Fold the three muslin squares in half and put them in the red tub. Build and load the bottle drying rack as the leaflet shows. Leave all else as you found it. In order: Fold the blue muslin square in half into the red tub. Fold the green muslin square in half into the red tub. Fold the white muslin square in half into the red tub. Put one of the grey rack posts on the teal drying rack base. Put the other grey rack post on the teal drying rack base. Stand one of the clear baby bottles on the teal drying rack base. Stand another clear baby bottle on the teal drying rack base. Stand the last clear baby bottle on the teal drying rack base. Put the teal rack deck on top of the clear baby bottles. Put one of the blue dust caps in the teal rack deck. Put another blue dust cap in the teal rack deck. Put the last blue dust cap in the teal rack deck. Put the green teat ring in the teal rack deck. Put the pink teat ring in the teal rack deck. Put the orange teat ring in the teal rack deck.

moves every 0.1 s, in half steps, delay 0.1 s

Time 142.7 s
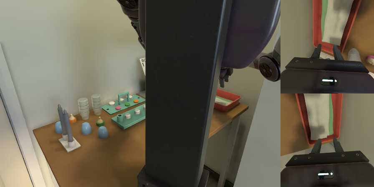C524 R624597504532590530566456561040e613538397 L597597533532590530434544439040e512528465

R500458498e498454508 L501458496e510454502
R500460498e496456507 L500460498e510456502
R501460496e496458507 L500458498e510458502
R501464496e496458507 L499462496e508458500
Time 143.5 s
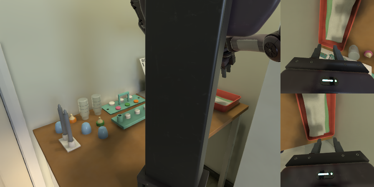C524 R624585504532590530566456561040e613524398 L597586533532590529434544439040e512514465

hold
hold
R496496491500500502500 L493496493500498500500
R491498484500500502503 L486496487498496502500
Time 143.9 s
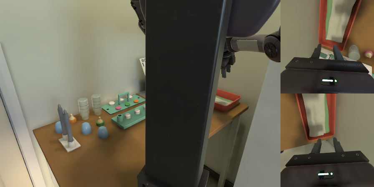C524 R624585504531590530566457561040e613525397 L597585533532590529434544439040e512514465

R485498474498498502500 L475496481496494501500
R477500465495498503506 L467498473496490501500
R468502455495498505500 L454498466493486503500
R460502445495496505504 L445498458489484502503
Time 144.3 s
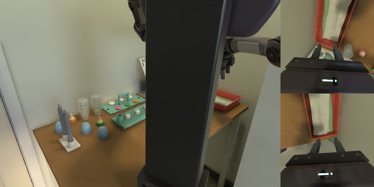C524 R618586497529592528566460563046e612529391 L589585528529592528438540432040e505519463

R456502436493496507500 L438498453487482503500
R453502431490496508504 L433500449487480503504
R451502429492496509500 L429500449487480503500
R451504429493496507504 L429500449487480505500
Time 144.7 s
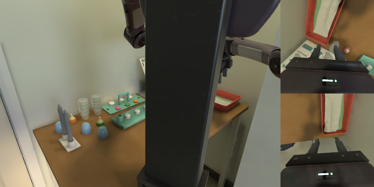C524 R608586483523595523566468568054e610535380 L575585517523594523449532421044e494525457

R457504432491496506500 L431498449489478506500
R464502437490496508503 L433498449489476504500
R473502441493496507500 L432500453487476503500
R481502445493496507503 L432500455489474504503
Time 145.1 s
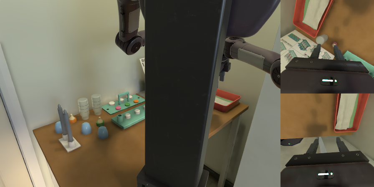C524 R599587469517597518565475572061e606539370 L559585507517597519463524410044e487530450

R490504449493496507500 L435500458491474502500e447486508
R496502452493496505500 L435500460491472502500e419454538
R499502457493496505500 L430500461489470504500e421446535
R503502458495496505505 L431500459489470502500e433454519
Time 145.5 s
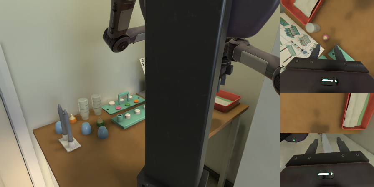C524 R598588458512598513564482575064e602541362 L544585499511598516483517403047e471523453

R503502456495496505500 L433500458489472502500e437460507
R503502454495496505500 L433500458491472502500e442460504
R503500456495496505500 L435498460491472502500e444454505
R505502458493496505505 L435498460491472502500e446448505
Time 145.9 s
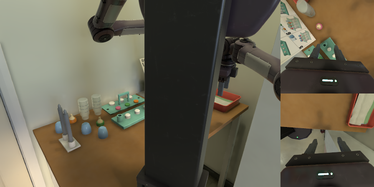C524 R598588449508599510562488577069e598542354 L529585490507599511505511401047e457513453

R505502458493496505500 L434500462491470502500e446442503
R503502458495496505500 L434500462491470502500e449438502
R503500456495496505500 L435498460491472502500e453434501
R503500456493496505504 L437498460493472503503e457438493
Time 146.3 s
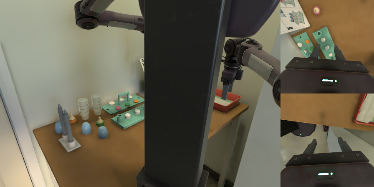C524 R599589440504600505560494580074e592542347 L514585482503600506527505404047e444499454

R502502460495496503500 L440498463493474503500
R503502464495496503500 L448500467493478503500
R504500470495498503500 L459498473494482501500
R502500478497498504500 L468498479496484501500
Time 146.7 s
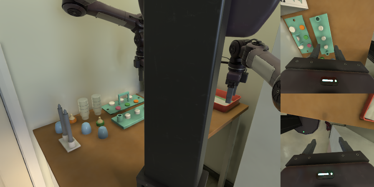C524 R599589432501600501558499582078e588542342 L502585475501600502544501410047e437488451

R501500484498498502500 L477498485498490502500
R500500490 L486498489498494500500
R501500494
hold
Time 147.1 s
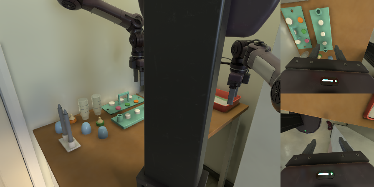C524 R599589430500600500557500582078e587541341 L498585473500600500549500413050e435484450

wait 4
L501500496
hold
hold
L500498498
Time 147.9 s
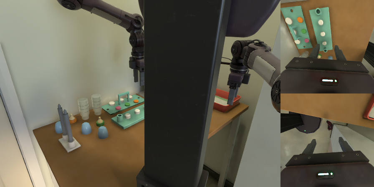C524 R599589430500600500557500582078e587541341 L498586473500600500549500413050e435484450

hold
B500500502
B502500508
B504500518
B505500527
B507501536
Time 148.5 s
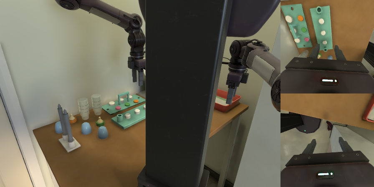C524 R597589433500600500554500584078e589541345 L495585473500600500552500415050e432484446

B509501544
B510501551
B511501558
B512501564
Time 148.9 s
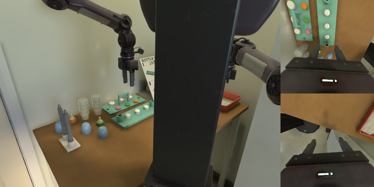C524 R588589445500600500541500591078e593541358 L481586470500600500564500423050e422484433

B513501569
B514502573
B515502575
B516502578
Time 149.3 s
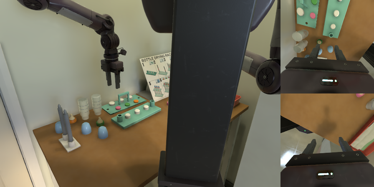C524 R572589461500600500520500598078e596541377 L462585461500600500579500439050e412484412

B516502579
B515502578
R503498496 B514501577
L503498496 B514501574
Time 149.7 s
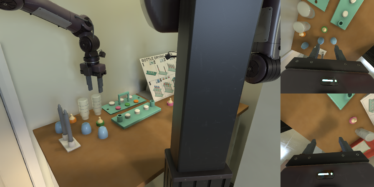C524 R550589473500600500496500600078e594541397 L443586447500600500592500460050e407484387

B514502570
B513502566
B512501561
B511501554
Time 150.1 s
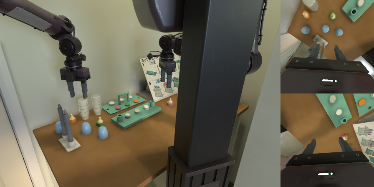C524 R528589479500600500474500597078e588541414 L430586430500600500598500481050e407484365

B509501547
B507501539
B506500531
B504500522
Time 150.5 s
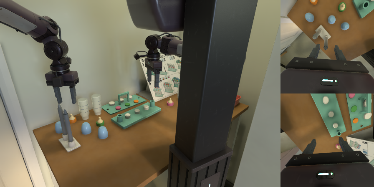C524 R514589481500600500461500592078e583541423 L424586419500600500600500495050e410484352

B502500513
hold
hold
R507500504 B500500500
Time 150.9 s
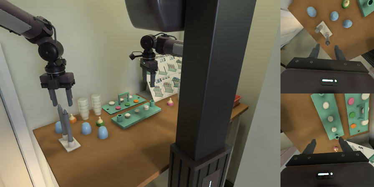C524 R511589481500600500458500591078e582541425 L423586416500600500600500498050e410484350

R513500507 L502500498
R520500514500498500500 L502504498
R528502522 L502506498500500500497
R539502528500498500500 L502506498
